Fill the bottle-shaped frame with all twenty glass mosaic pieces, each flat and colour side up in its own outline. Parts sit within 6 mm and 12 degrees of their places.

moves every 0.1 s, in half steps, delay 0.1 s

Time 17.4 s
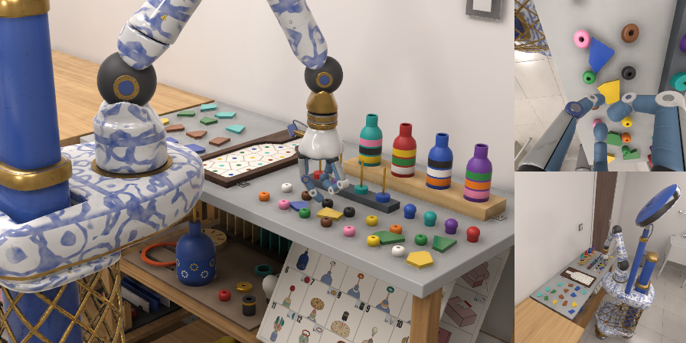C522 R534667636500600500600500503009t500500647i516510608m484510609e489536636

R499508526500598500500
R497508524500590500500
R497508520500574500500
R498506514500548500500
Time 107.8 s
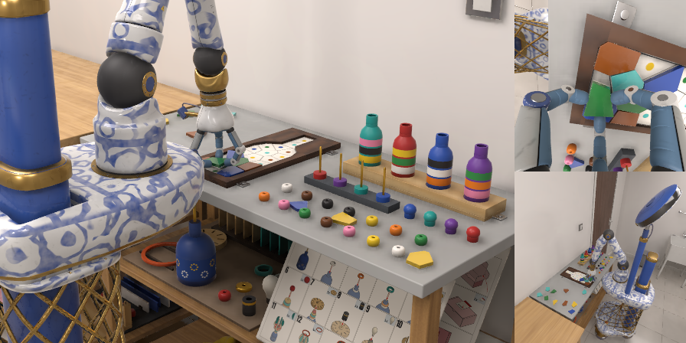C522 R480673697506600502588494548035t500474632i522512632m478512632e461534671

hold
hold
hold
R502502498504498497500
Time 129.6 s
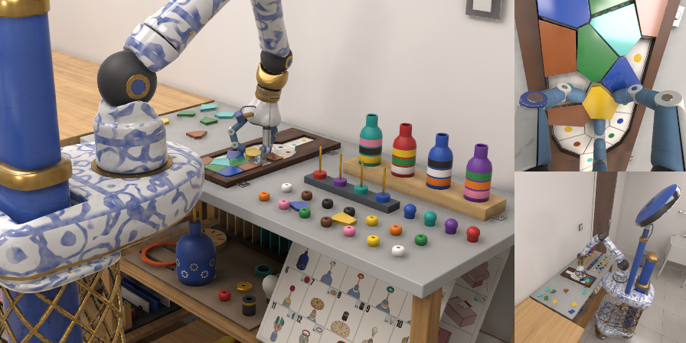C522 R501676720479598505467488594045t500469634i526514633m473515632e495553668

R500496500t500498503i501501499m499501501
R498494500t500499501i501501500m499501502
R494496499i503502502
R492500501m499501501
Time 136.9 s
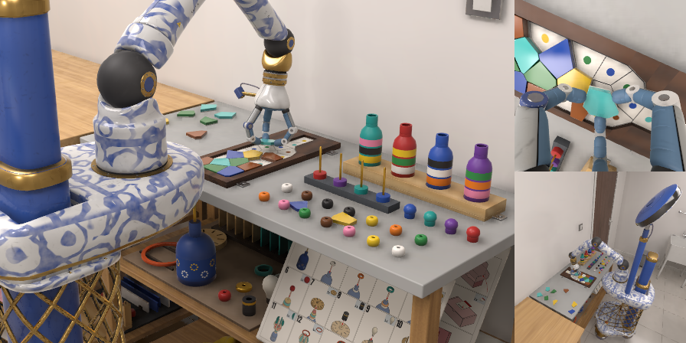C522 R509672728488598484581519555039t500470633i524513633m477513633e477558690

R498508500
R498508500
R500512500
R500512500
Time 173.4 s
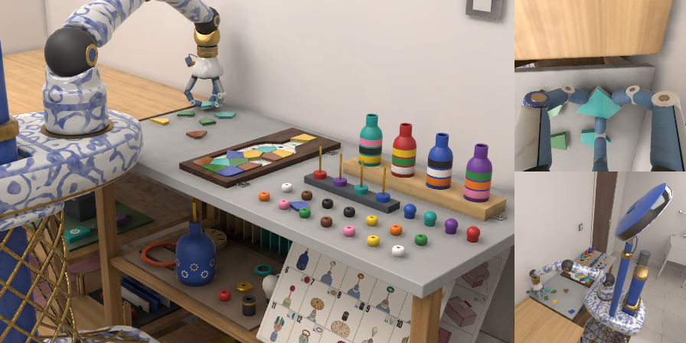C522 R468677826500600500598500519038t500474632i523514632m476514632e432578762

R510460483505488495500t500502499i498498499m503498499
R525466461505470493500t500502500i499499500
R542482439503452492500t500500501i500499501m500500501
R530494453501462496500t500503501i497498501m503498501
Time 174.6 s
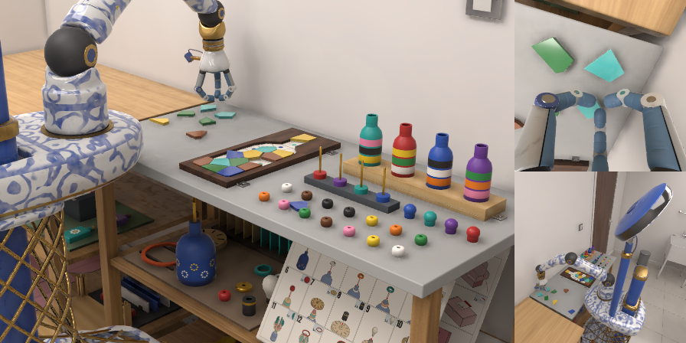C522 R475669816505600504589494545013t500485633i512507633m487507633e434564755

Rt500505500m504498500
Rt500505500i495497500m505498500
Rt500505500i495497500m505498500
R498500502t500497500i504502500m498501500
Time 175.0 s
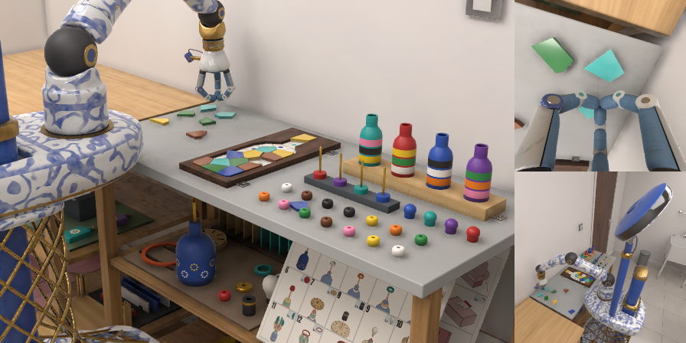C522 R475669816505600504589494545002t500491633i507504633m492505633e434564755

R495502507498506504500t500490500i510506499m491505500
R490506515495512505500t500485500i514508499m487508499
R478512529495522507500t500483500i516509500m484509500
R469516538495532505500t500486500i513508500m487507500
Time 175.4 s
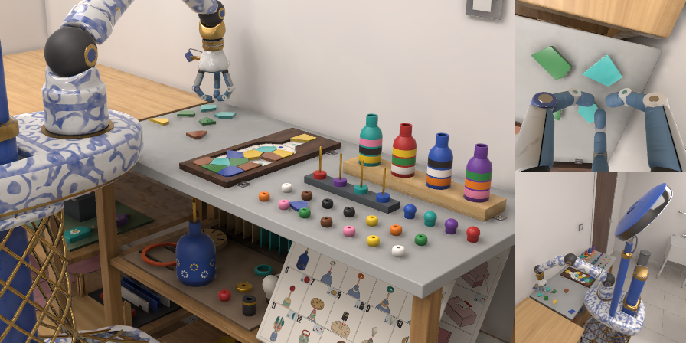C522 R473670818502600502592497540024t500479633i517510632m483510632e434567756

R474514533498528504500i508505500
R483508522500518502500
hold
R498500504500502500500
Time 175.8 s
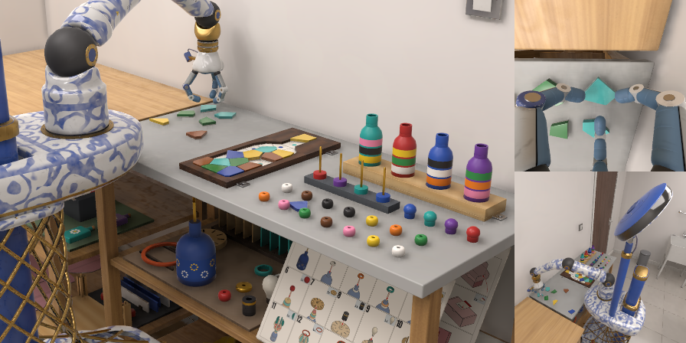C522 R468673825500600500597500523047t500468633i527516633m473515633e432574761

R500500500
hold
hold
R500506500502498498500
R500514500505498495500
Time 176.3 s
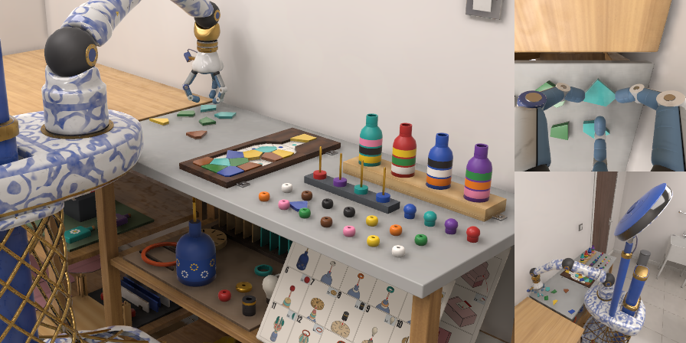C522 R468673825500600500597500523047t500468633i527516633m473515633e432575761

R500522500
R500526500
R502522500
R500514500
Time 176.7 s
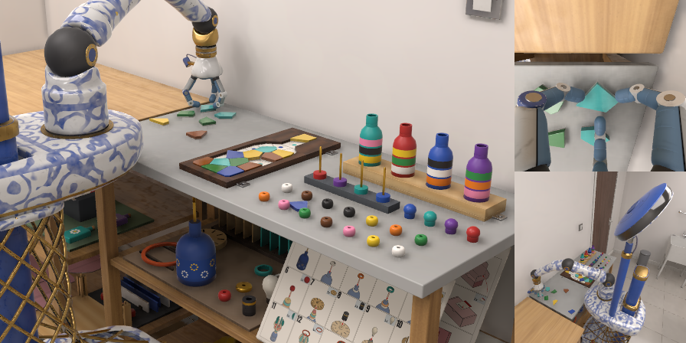C522 R468677825502600502597497524047t500468633i527516633m473515633e431576762

hold
R500502500
hold
hold
R500500500t500502499i498499500m503499500
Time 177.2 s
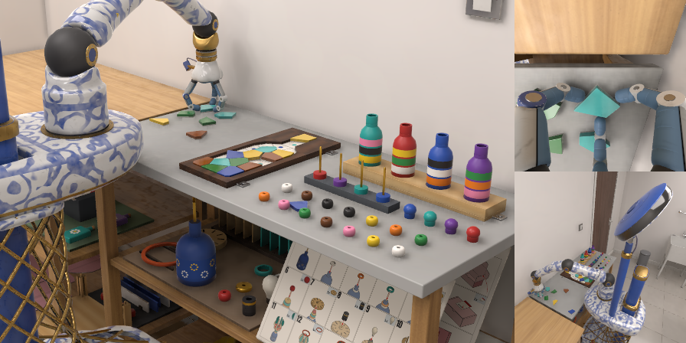C522 R468679825502600502597497524047t500468633i527516633m473515633e431577762

Rt500505499i496497500m505498500
hold
R500500500i496497500m504497500
Rt500501500i496498500m500499500
Rt500503499i497499498m502498498
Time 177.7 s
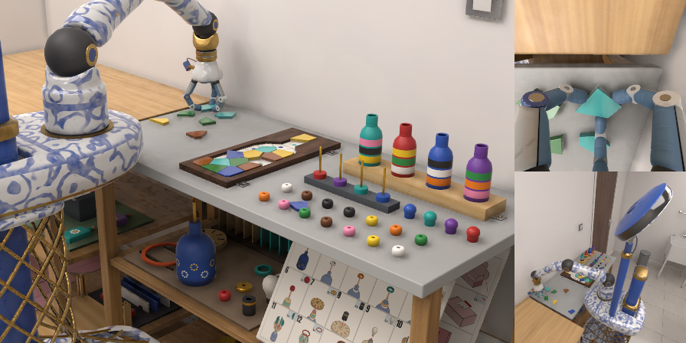C522 R468680825502600502597497524039t500472632i524513633m477514633e431577762

Ri497499498m503498498
Ri498499498
R500492500
R500486500
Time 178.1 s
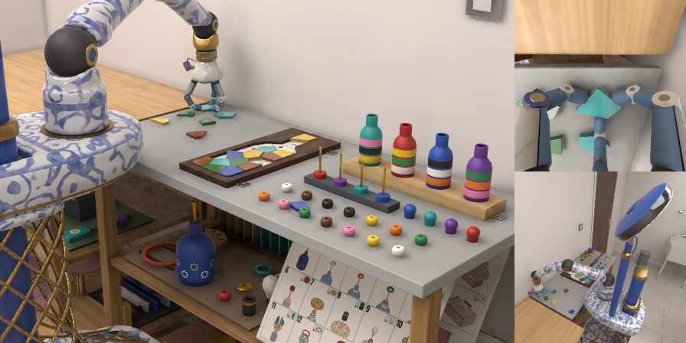C522 R468680825502600502597497524038t500473632i523513632m476513632e431577762

R500480498i498499499
R500480498
hold
R500496500
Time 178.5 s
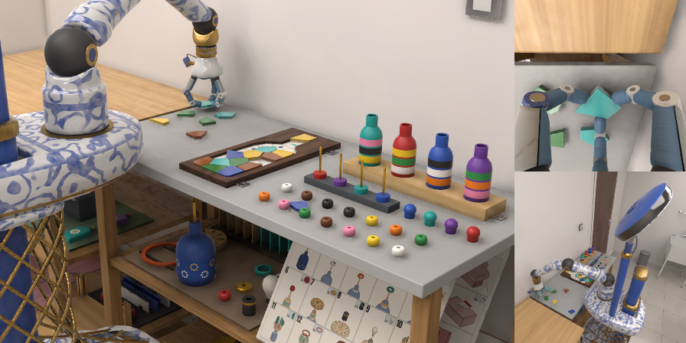C522 R468676825502600502597497524038t500473632i523513632m477513632e431575761

R500498500
hold
R500498500
R500490500
R500482498500498500500
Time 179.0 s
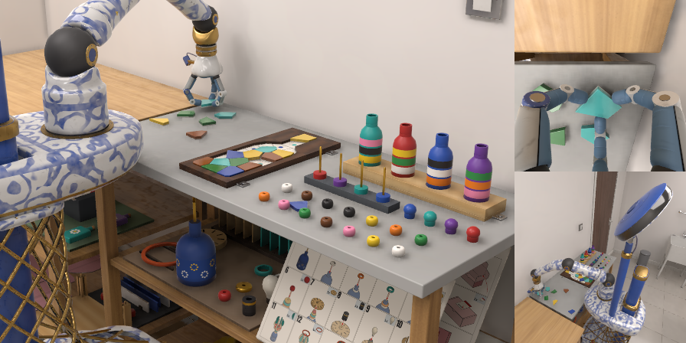C522 R468676825502600502597497524038t500473632i523513632m477513632e431575761

R505472491502492498500
R515470478505482495500
R537478448503460494500
R557490421501438494500i498498499
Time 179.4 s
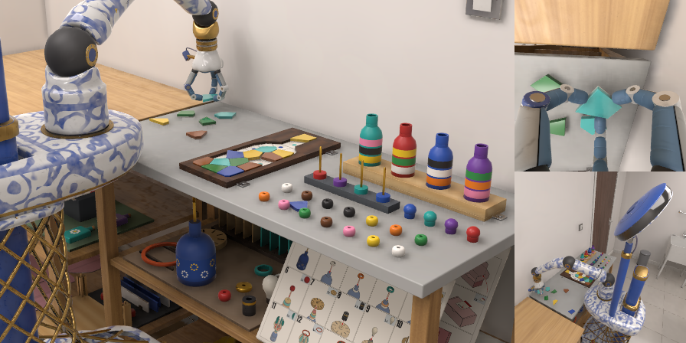C522 R470671823504600504595495530038t500473632i523513632m477513632e431569759

R571496402499422494500m504499498
R574498395499416494500t500502499
R577500391497414494500
R579500391497414492500
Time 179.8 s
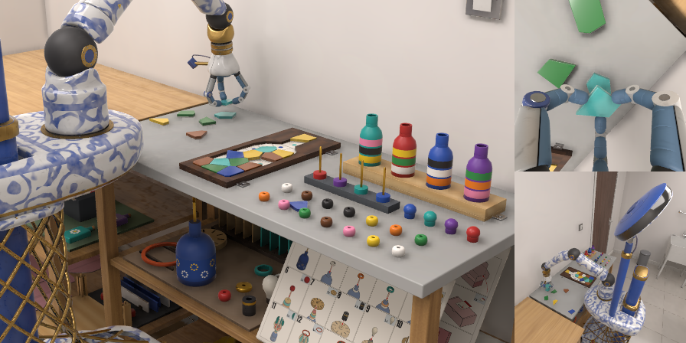C522 R484669803506600507566491574037t500473632i524512632m477514632e441558746

R577498391497414492500
R577498391497412492500
R579502391495414489500
R579506391495414489500
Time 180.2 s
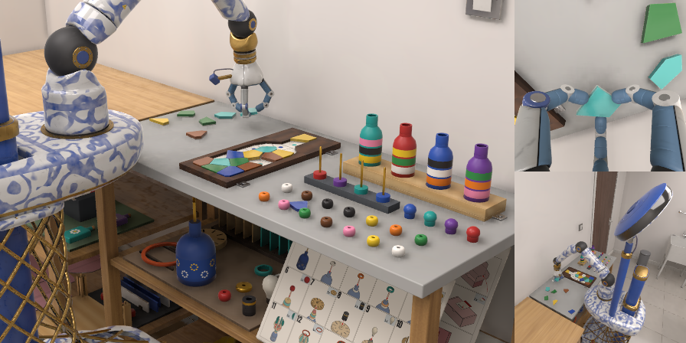C522 R500669780507599509508491599037t500473632i524512632m478514632e454553729

R576506393495414489500i497500499m502498499
R576508393495416489500
R572510398496420487500
R564508411495430489500
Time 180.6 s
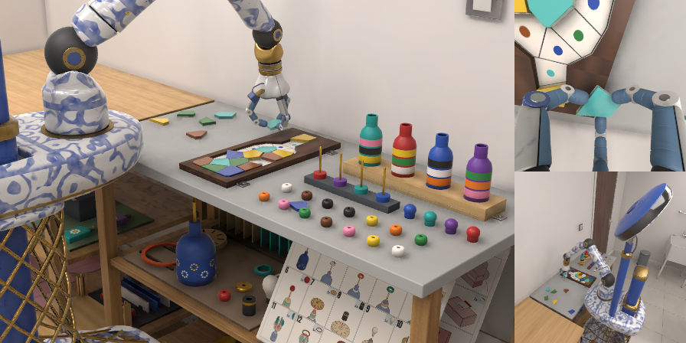C522 R516671757509599511447496584037t500473632i523513632m477514632e466554709

R544506439497450494500
R524504467499472496500
R508502487
R501498496500498498500
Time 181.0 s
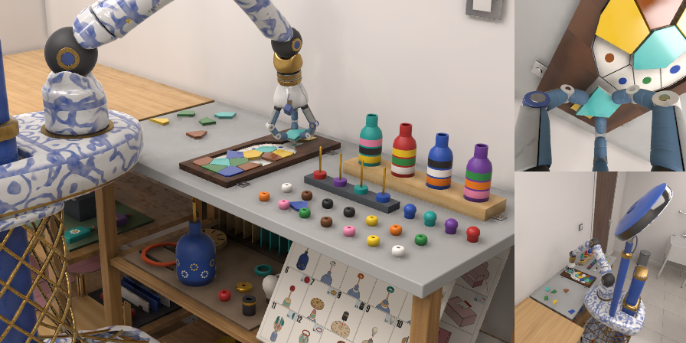C522 R526672743510599512419501558037t500473632i523513632m477514632e471558697

R500498500
hold
hold
hold
R498500500497508506500
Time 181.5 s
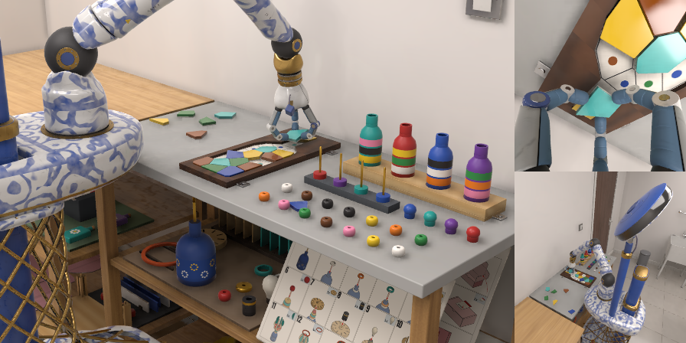C522 R526672742510599512418501557037t500473632i523513632m477514632e471558696

R496502499496514512500
R494506499496516512500
R496508498497514508500
R498506500499508506500
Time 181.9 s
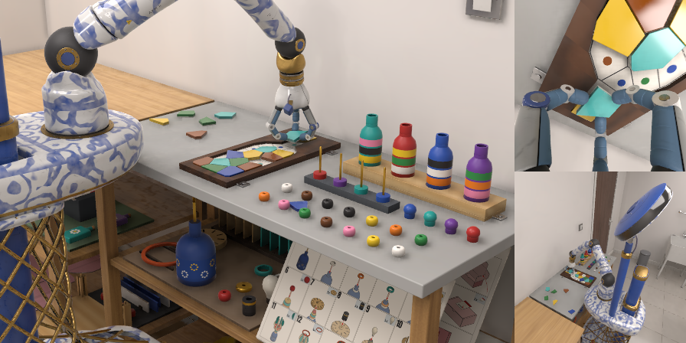C522 R526673742505599510423498564037t500473632i523513632m477514632e472559698

R500504500
R500506498
R498508500
R500506500
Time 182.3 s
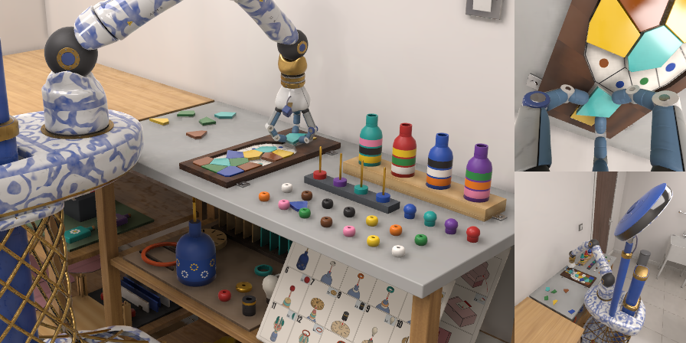C522 R525674742503599510425496566037t500473632i523513632m477514632e473561698

R500504500
hold
hold
R500502500494488499500
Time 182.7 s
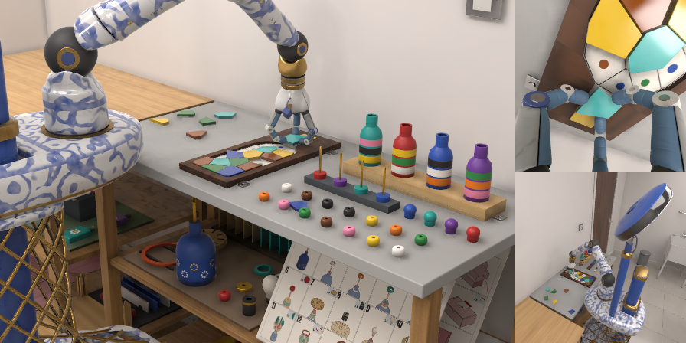C522 R525675742503599510425496566037t500473632i523513632m477513632e473561698

R502504500490476501500
R502504500492482501500
R502500500498494500500m505499499
Ri497500499m504500499
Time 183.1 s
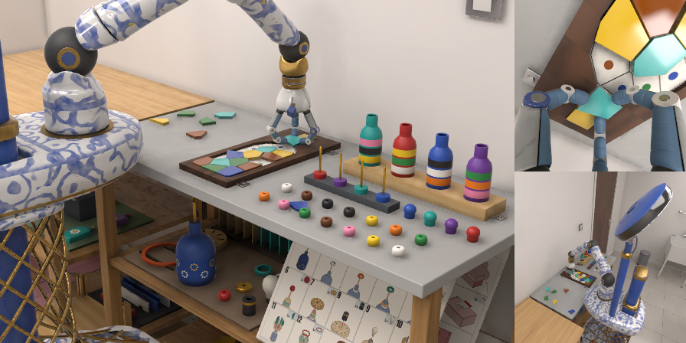C522 R526676742502600505419498558037t500474632i523513632m476513632e474563700

hold
R500500500t500501500i498500499
Rt500501500i499500500m501500500
Rt500499500i501500500m499500500
Rt500498500i501501500
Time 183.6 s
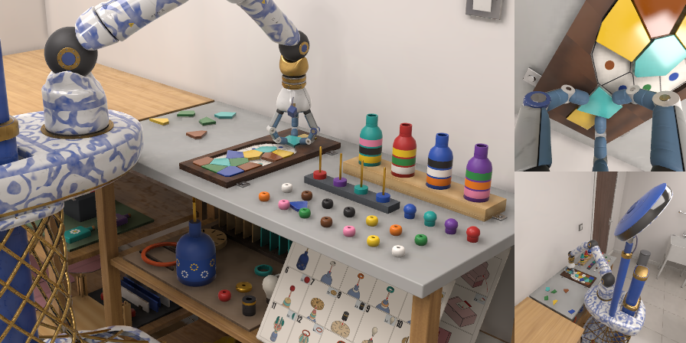C522 R526676742502600505418498558037t500474632i523513632m477514633e474563700

Rt500497500i502501500m498501500
Rt500497500i502502500m497502500
Ri502501500
R504500501
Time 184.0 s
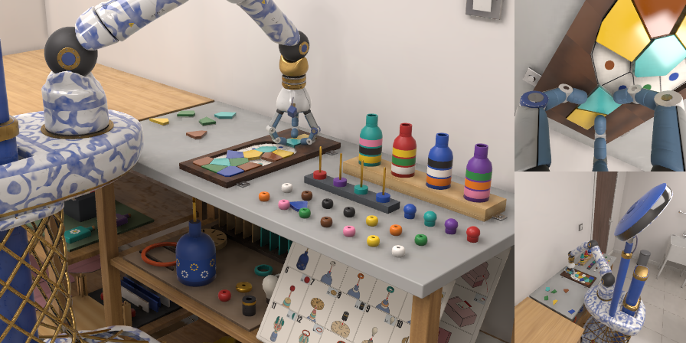C522 R526676742502600505418498558042t500471632i525515632m475515632e474563700

R508500503m498501500
R508500503
R506498503
R502492502m500499500
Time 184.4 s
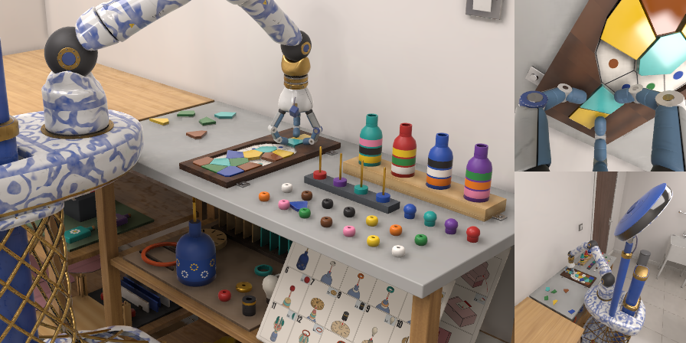C522 R527676742502600505418498558045t500470632i526515632m473516632e474563700

R500486500
R500482500
R498484500t500499500m501500500
R491484507498504500500
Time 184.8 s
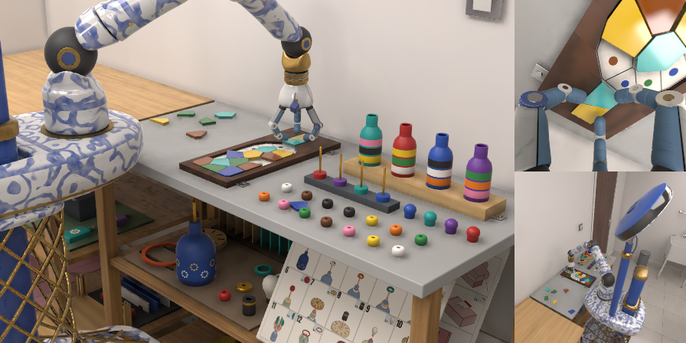C522 R527673742502600505418498558045t500470632i526515632m473515632e474562700

R480484518498512502500
R454490542498526502500
R431496568498540502500
R413500584498548502500
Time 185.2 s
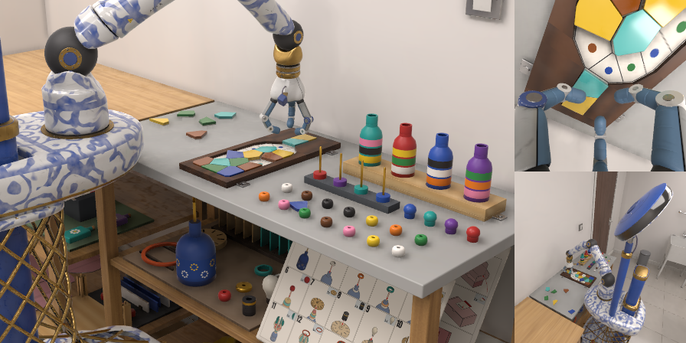C522 R520670749502600504427499569045t500469632i526515632m474515632e471559703

R406500589499552504500
R402500588499554504500
R402500590500556502500
R402500590500556502500
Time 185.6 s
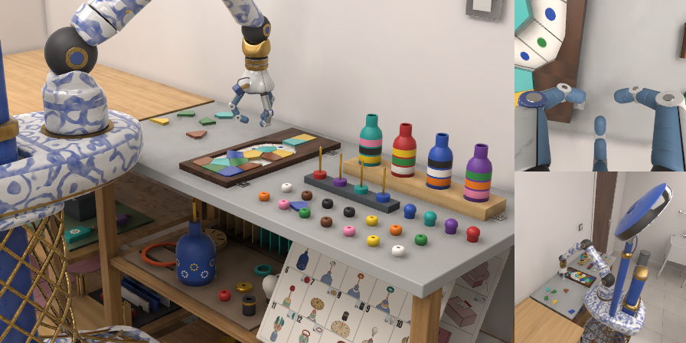C522 R500671768501600502459498591045t500469632i526515632m474515632e462554718

R402500590500556502500
R402502590498556504500
R402504590498554504500
R404506590500554502500
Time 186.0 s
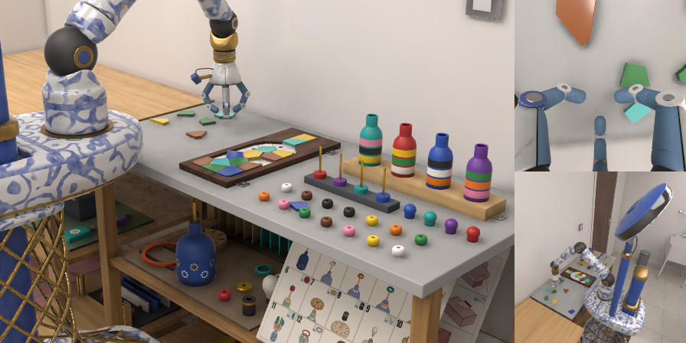C522 R479671788501600501499499600045t500469632i526515632m474515632e449552734

R406508589500554500500
R411508583500552500500
R420510574500546502500
R445506551500532502500
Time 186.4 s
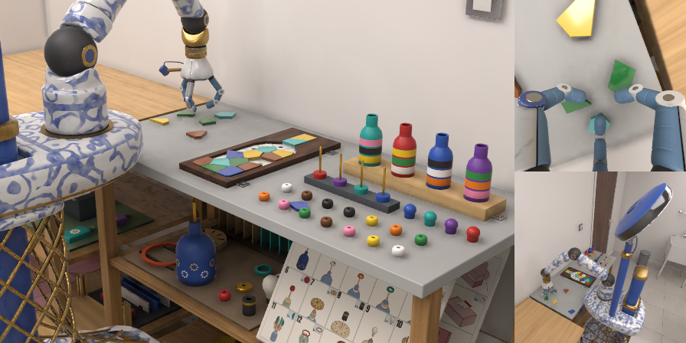C522 R460673806501600500537500593045t500469632i526515632m474515632e436556748

R470504526500516500500
R489500509502506500500
R498500502502502500500
hold
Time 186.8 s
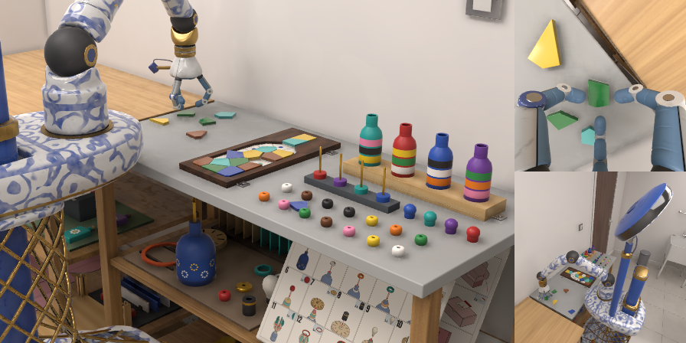C522 R454673812500600500548500588045t500469632i526515632m474515632e431559753

hold
R507492493498500500500
R518486482498498498500
R542484457498496498500
R567484434498496498500
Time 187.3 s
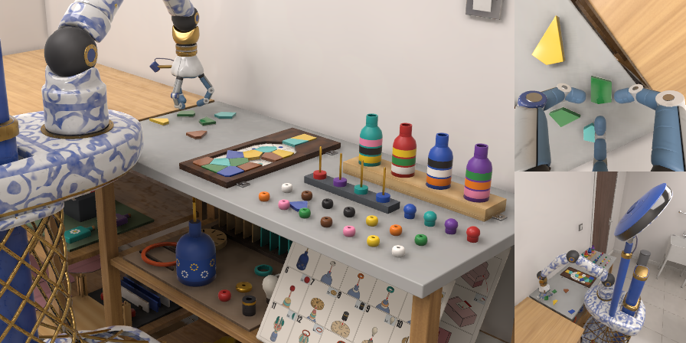C522 R456672810501600499548500588045t500469632i526515632m474515632e431558752

R583490418496494498500
R590496411496492498500
R593498407496492498500
R593498405496494498500
